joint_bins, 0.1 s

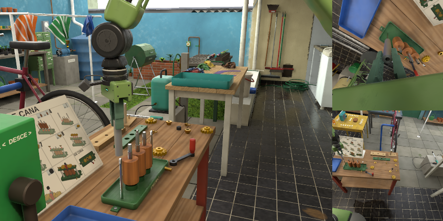R joints -19 38 116 0 27 -38, 729 226 241, 0 0 -100, 84 -54 0, 21. Torso joints 775. Base. Camera 263 847 524, 43 -85 -29, -89 -45 0

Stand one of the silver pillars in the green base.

128 130 128 128 126 128 1 128 128 128 128
